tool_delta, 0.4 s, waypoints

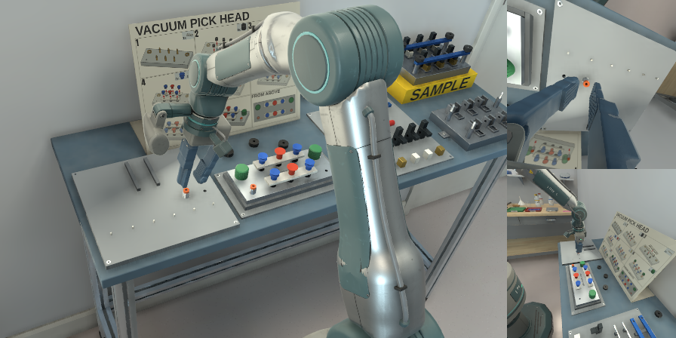R -61 770 793, -18 98 -10, -87 -20 -44, 22. Camera 824, 7 67 74, 99 -11 0

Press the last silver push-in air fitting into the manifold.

R500499506499500500500
